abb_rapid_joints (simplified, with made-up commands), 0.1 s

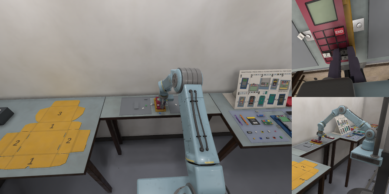R joints 1 56 5 82 -18 42 -3, 680 24 846, 11 0 -99, 0 -100 0, 13. Torso joints 543. Camera 19 181 1537, 73 -4 -68, -5 -100 0
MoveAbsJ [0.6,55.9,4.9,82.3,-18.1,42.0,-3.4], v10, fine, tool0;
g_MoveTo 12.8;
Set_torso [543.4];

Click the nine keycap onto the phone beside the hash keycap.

MoveAbsJ [0.5,56.8,4.9,82.0,-18.0,41.7,-3.3], v100, fine, tool0;
g_MoveTo 27.8;
Set_torso [541.6];
